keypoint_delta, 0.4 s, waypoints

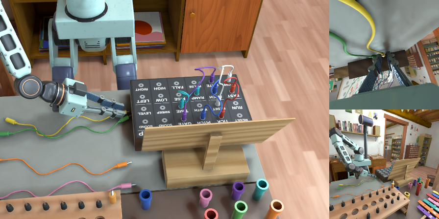R -104 911 772, 83 53 18, -21 0 98, 19. Base. Camera 933, 4 76 65, 100 -5 0

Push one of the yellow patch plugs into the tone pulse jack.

R500502501497500510502500490 B500500500
